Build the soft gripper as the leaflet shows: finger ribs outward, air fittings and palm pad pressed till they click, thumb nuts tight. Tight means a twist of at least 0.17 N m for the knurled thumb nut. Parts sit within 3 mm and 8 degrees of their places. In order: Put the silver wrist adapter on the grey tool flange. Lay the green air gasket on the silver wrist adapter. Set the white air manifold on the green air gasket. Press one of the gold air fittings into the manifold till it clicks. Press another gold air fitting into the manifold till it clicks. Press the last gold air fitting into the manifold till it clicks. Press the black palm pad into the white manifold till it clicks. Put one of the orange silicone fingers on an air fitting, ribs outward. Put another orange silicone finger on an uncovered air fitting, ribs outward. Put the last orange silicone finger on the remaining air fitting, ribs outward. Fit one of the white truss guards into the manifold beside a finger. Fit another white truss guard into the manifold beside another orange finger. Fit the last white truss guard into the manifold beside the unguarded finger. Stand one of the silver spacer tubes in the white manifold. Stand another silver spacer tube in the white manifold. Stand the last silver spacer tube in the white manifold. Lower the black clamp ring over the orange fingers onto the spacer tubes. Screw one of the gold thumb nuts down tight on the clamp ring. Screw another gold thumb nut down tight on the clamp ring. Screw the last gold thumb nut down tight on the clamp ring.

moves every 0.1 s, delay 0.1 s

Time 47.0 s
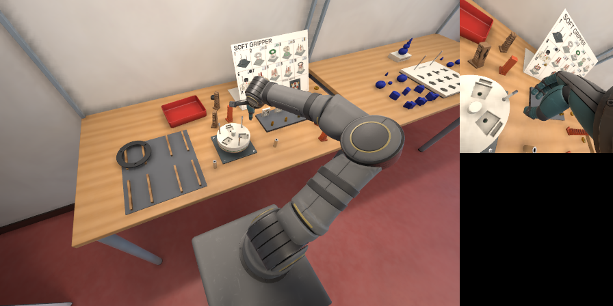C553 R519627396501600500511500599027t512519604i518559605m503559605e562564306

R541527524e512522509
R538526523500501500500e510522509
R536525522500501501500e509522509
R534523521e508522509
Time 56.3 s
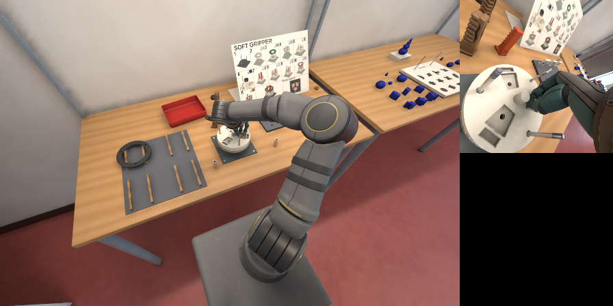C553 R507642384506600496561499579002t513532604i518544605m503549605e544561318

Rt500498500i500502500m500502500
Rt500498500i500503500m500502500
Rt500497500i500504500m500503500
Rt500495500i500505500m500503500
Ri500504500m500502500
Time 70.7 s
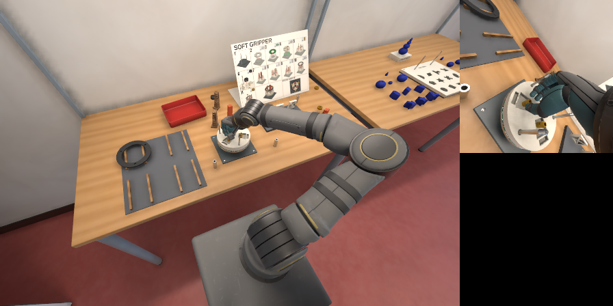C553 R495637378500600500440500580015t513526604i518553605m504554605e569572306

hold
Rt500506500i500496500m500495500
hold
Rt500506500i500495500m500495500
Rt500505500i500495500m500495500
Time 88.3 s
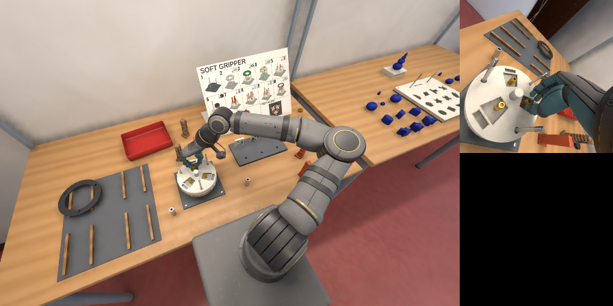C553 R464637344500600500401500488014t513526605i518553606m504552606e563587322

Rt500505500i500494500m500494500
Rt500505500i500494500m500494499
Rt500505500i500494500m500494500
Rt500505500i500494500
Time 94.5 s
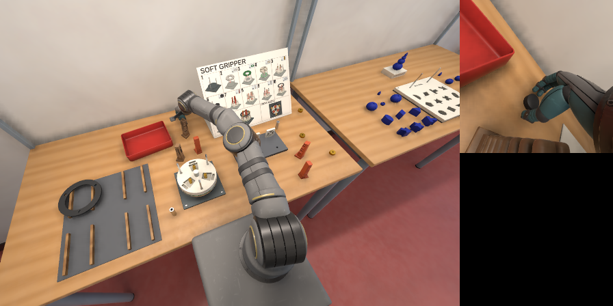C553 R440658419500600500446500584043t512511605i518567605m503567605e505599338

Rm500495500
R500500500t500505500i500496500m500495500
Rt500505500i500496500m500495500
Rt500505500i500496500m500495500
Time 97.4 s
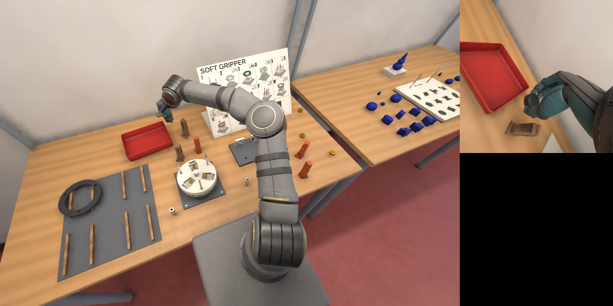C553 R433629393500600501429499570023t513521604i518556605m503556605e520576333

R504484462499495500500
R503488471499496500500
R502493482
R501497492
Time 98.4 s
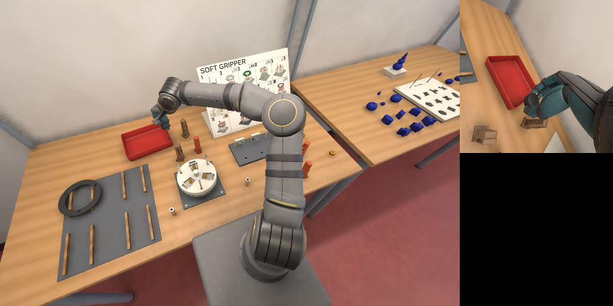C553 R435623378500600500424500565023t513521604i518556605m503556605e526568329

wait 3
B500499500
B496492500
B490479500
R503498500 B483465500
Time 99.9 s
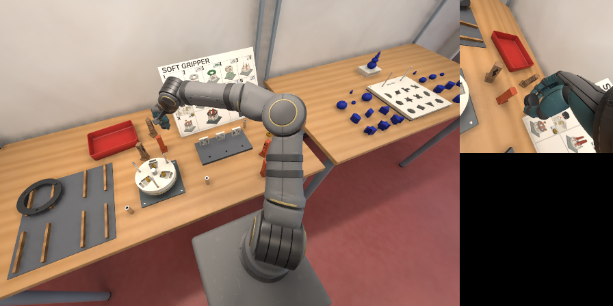C553 R434623378499600500424499565023t513521604i518556605m503556605e525568329

hold
hold
hold
R499499485500497500500
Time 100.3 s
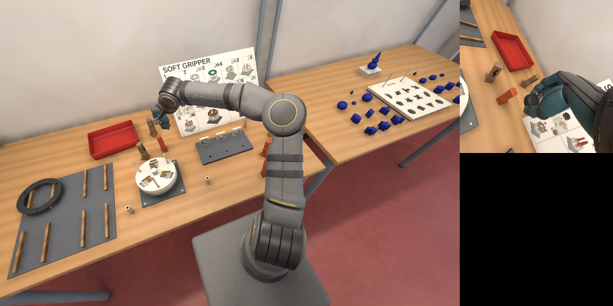C553 R435623378500600500424500565023t513521604i518556605m503556605e526568329

R496498468500493500500
R494496448500489500500
R493495437500487500500e511485486
R492496431500485500500
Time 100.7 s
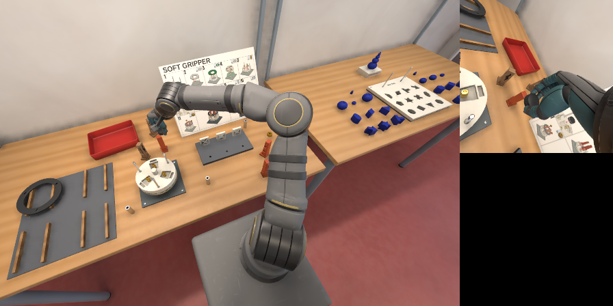C553 R433623368499600500419499559023t513521604i518556605m503556605e528565326

R492498429500485500500
R492507434499486500500
R493518442499488499500
R495529459499491499500e494497499
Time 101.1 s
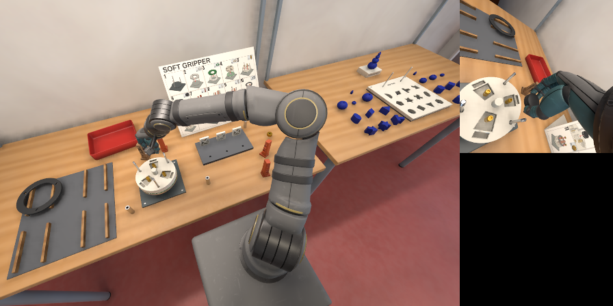C553 R430623346499600501411499545023t513521604i518556605m503556605e531560321

R498534476
R500526490499497500500
R501515497
Rt500514497i499491498m501493498
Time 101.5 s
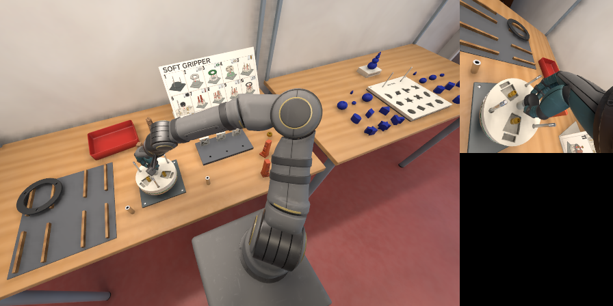C553 R430632338500600500408500539023t513521604i518556605m503556605e528559321

R500501500
hold
hold
Rt501511498i499495499m500495498
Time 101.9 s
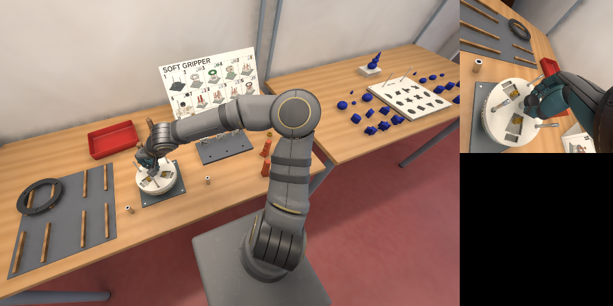C553 R430633338500600500408500539023t512520605i518556605m504556606e528559321

hold
hold
hold
hold
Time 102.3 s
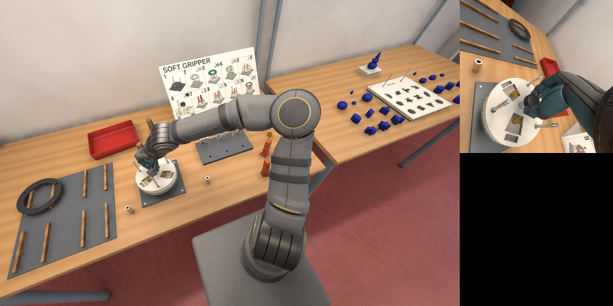C553 R430633338500600500408500539024t513520605i517556605m504556605e528559321

R500502501504500501500
R500505501506500501500
R500507500506500501500
R500508499
R500507500
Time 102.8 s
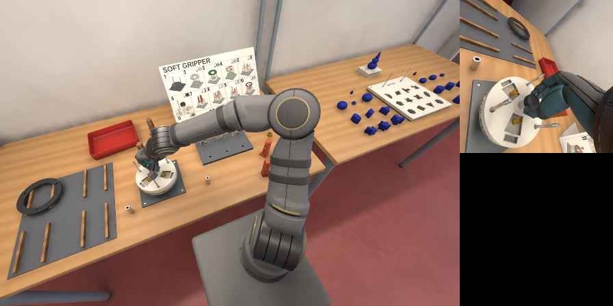C553 R429634338499600504408498539024t513520605i517556605m504556605e527557319

R500507500
R500505500
hold
hold
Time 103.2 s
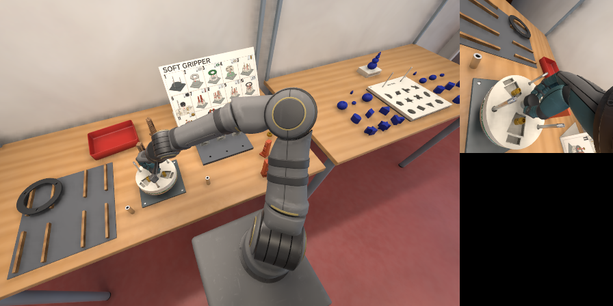C553 R429637338499600506408497539024t513520605i517556605m504556605e525556319

R501500501
hold
hold
Rt501518495i500490497m500493497
Rt502528490i500484494m500490496
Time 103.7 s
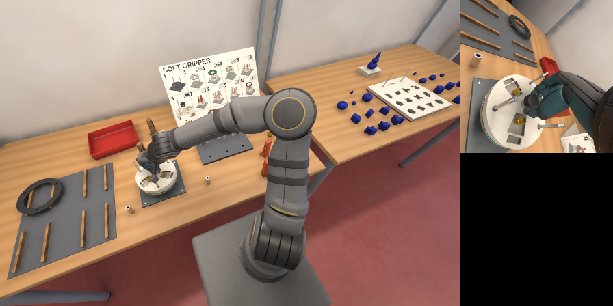C553 R429637338499600506408497539024t513520605i517556605m504556605e525556319

R500502500t503530488i500482493m500489495
R500504500i500482493m500488495
R501506500
R501507500t503531488i499481493m501487495
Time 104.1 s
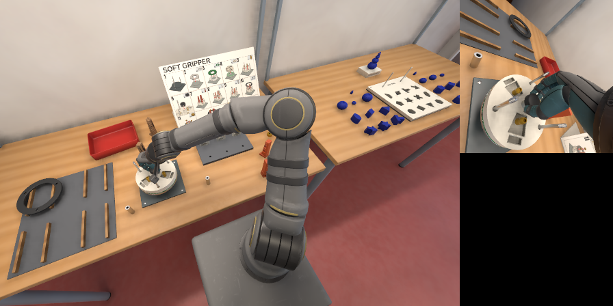C553 R429637338499600506408497539021t513521604i519555605m503555605e525556319

R501507501t504534485i498479491m501486494
Rt505537483i497476490m501485494
Rt505539481i497475489
Ri496476489m501484494
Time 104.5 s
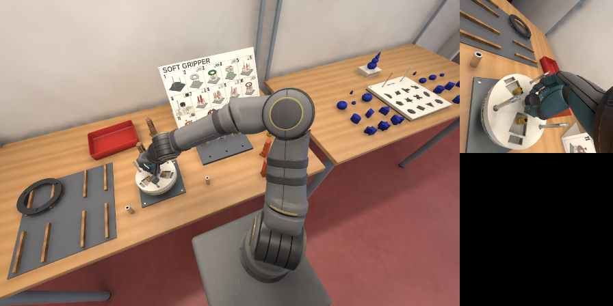C553 R429638338499600506408496539020t512522604i521554605m503555605e524556319

hold
hold
hold
R501502501t503522493i498487496m501492497
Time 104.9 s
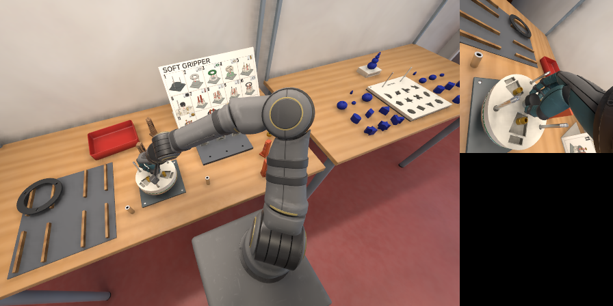C553 R429638338499600506408496539020t511522604i520554605m503555605e524556319

R501500501t501500500i500499500m500499500
Rt500499500i500501500m500501500
R501500501t500499500i500501500m500501500
Rt500499500i500502500m500502500
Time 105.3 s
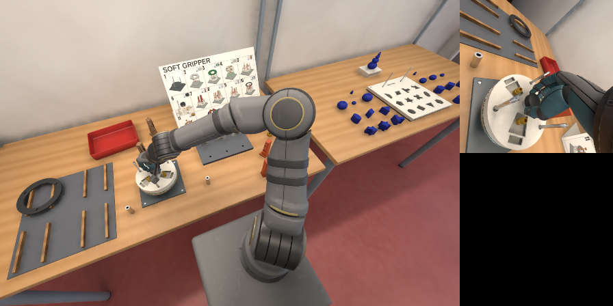C553 R429638338499600506408497539025t511519605i520556605m503557606e525556319

R501498501t500498500i500502500m500502500
R501489501t501492500i499509500m500508500
R502476501t501494500i498509500
R508464503500501500500t501496500i498506500e520498495
R517459505500502500500t501500500m501502500e529499493
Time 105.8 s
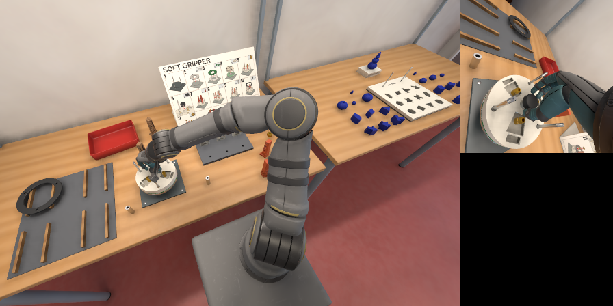C553 R429635338499600506408497539037t512514605i520563605m503563606e526556318

R533464511499504500500e541501490
R547474515499506500500e549503487
R559486519499508500500e555507484
R565494521499508500500
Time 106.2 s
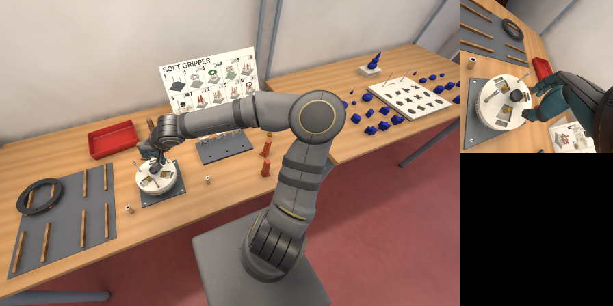C553 R438623340499600505410497542039t513514605i518565605m504565606e537556315

R568501521499509500500
R567504521499508500500
R566505520499508499500
R563505520498508499500
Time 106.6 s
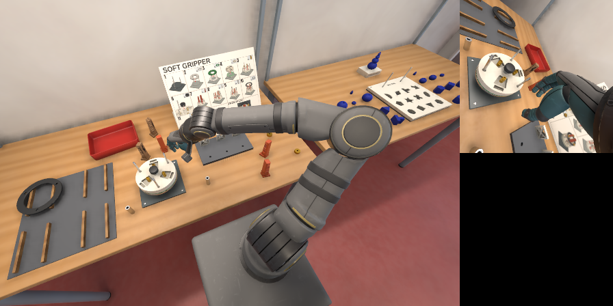C553 R458623347499600505414497551039t513514605i518565605m504565606e555560309

R561505519498508499500
R558505519499508499500
R556505518499507500500e531524474
R555505517499507500500e527524474
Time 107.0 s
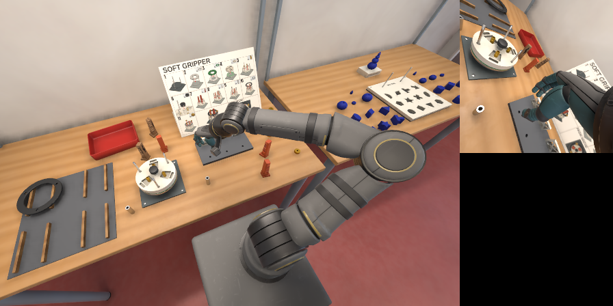C553 R478624353499600503419498558039t513514605i518565605m504565606e569567300

R553505517499507500500e523523476
R551505516499507499500e519520477
R549504516499507499500
R547504515499506499500
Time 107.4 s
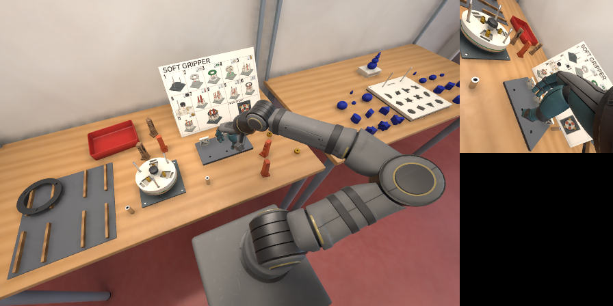C553 R496626358499600502423498564039t513514605i518565605m504565606e577575292

R546504515499506500500
R545504515499506500500
R544504514499506500500
R543503514499506500500
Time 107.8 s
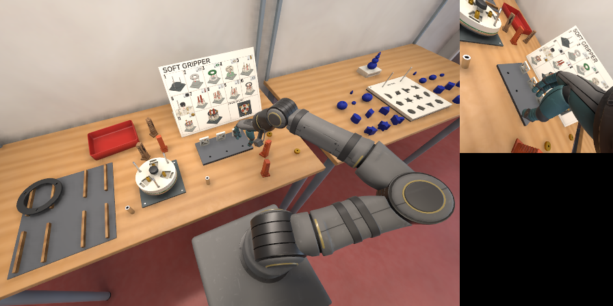C553 R511627363499600501428499569039t513514605i518565605m504565606e581580286

R542503513500505499500
R540503513500505499500e505512491
R537503512500505499500
R533503511499505500500
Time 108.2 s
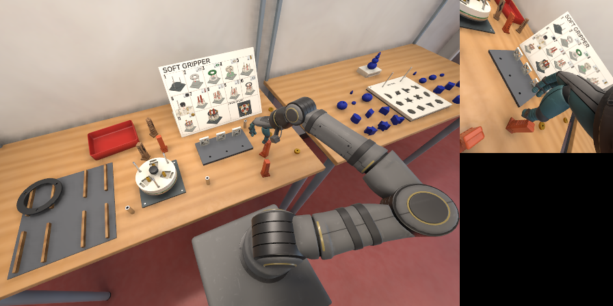C553 R526628368500600501433499574039t513514605i518565605m504565606e583584281

R523502508
hold
hold
hold
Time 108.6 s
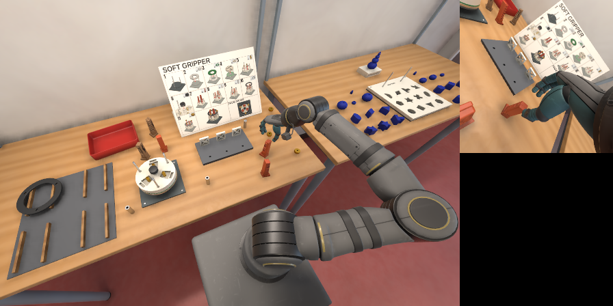C553 R533629370499600500435500576039t513514605i518565605m504565606e584586280

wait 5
R499500501
hold
hold
R499508501500499500500t500502500m500499500
R499516501500497500500t501509499i499495500m500496499
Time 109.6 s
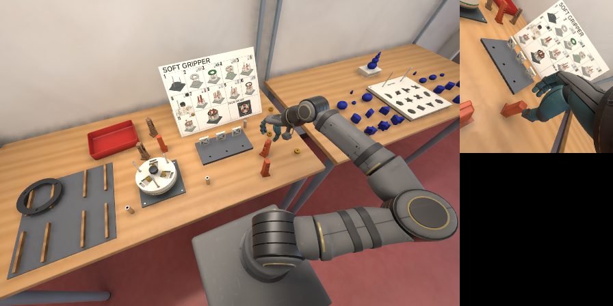C553 R533629370500600500435500576039t513514605i518565605m504565606e584586280

R499522501t500503500i499498500m500497500
R500523500t500507499i499495499m500497499
R500521500t499498500i501500500m499500500
R500516500t500498500i501500500
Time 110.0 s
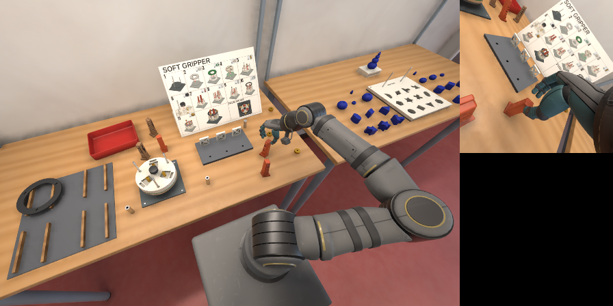C553 R533635370500600500433500575029t513520604i517561605m504562605e584588281

R500510501
Ri500501500
hold
hold
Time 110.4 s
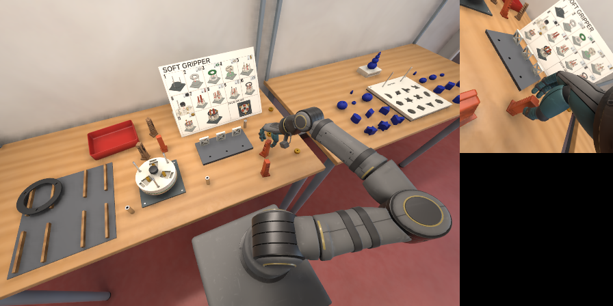C553 R533639370500600500433500575032t513517604i518562605m503562605e584589281

R499500500
hold
Rt500504500i500496500m501495500
hold
Rt500504500i500496500
Rt500504500i500496500m500495500
Ri500496500m500495500
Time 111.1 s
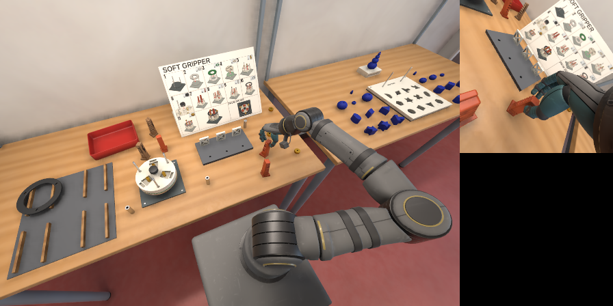C553 R533639370500600500433500575025t513521604i518559605m504558605e584589281

Rt500503500i500496500
Rt500503500i500496500m500495500
Rt500503500i500496500m500495500
Rt500499500i500496500m499500500
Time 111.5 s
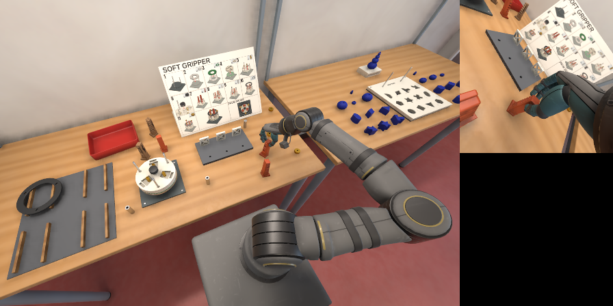C553 R533639370500600500433500575017t513523604i518554605m504553605e584589281

Ri500496500m500501500
Rt500503499i500499499m500498499
Rt500510498i499498499m500496499
Rt501514496i499495498m500494498
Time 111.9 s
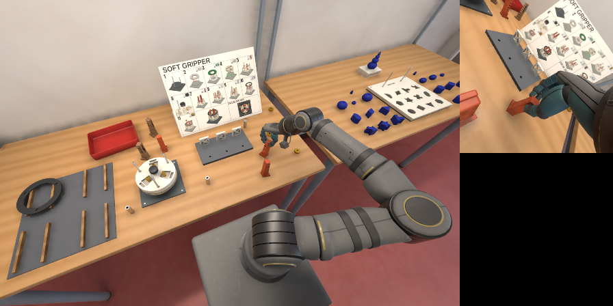C553 R533639370500600500433500575017t513522604i518551605m503552605e584589281

Ri499494498
Ri500493498
Rt500511497
hold
